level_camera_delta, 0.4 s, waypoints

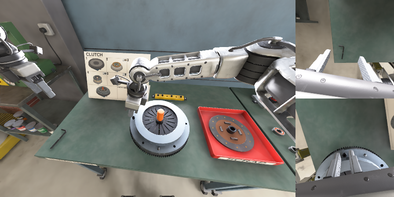R -71 349 267, -25 97 3, 12 0 99, 22. L -419 262 298, 0 100 -1, 94 -1 -34, 72. Base. Head 0 45. Camera 494, 0 71 71, 100 0 0

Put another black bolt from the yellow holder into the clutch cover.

R550490580500540501500 L501501499500499501500 B500500500
